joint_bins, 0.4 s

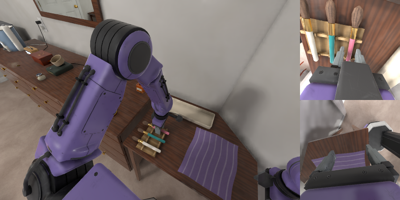R joints 118 63 54 127 -60 -88 -6, 401 -228 86, 0 0 -100, -100 -3 0, 94. L joints 140 -5 3 114 13 -30 104, 450 215 34, 0 -1 -100, 99 10 0, 36. Torso joints 708. Base. Camera 117 47 630, 58 41 -71, 57 -82 0

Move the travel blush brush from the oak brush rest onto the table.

128 128 128 128 128 128 128 255 127 128 128 127 128 128 128 0 128 128 128 128
